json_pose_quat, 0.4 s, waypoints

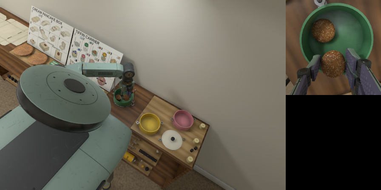R 578 76 81, 0 0 -100, 93 -37 0, 44. Base. Camera -34 -275 1037, 57 21 -79, 52 -84 15
{"arm": {"position": [0.578, 0.076, 0.081], "rotation": [0.000, -0.826, -0.563, -0.002], "gripper": 0.044}, "base": [0.000, 0.000, 0.000]}

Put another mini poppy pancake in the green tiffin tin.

{"arm": {"position": [0.578, 0.078, 0.047], "rotation": [0.001, -0.827, -0.562, 0.001], "gripper": 0.043}}
